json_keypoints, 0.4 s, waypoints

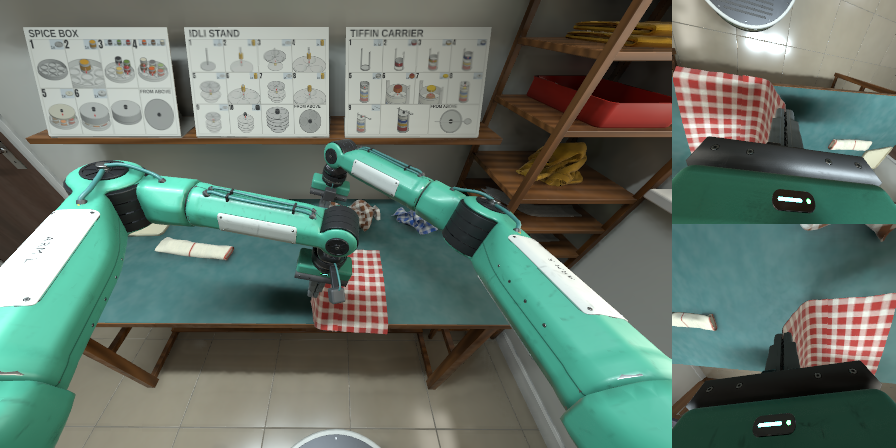R 742 44 977, 1 28 -96, -2 -96 -29, 2. L 449 52 972, 1 28 -96, 2 96 28, 2. Base. Head 0 42. Camera 141 -1 1466, 74 0 -67, 0 -100 0
{"right": {"points": [740.3, 10.2, 1091.6, 741.9, 54.9, 979.7, 741.5, 33.8, 973.5]}, "left": {"points": [447.8, 18.2, 1087.1, 449.4, 62.4, 975.0, 449.0, 41.4, 968.8]}, "base": [0.0, 0.0, 0.000], "head": [0.000, 0.733]}

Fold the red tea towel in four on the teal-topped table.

{"right": {"points": [739.2, -9.8, 1078.8, 741.6, 37.4, 968.0, 741.4, 18.4, 961.7]}, "left": {"points": [446.7, -0.4, 1075.4, 449.1, 45.3, 964.1, 448.8, 26.2, 958.0]}, "base": [0.1, 0.3, 0.000]}
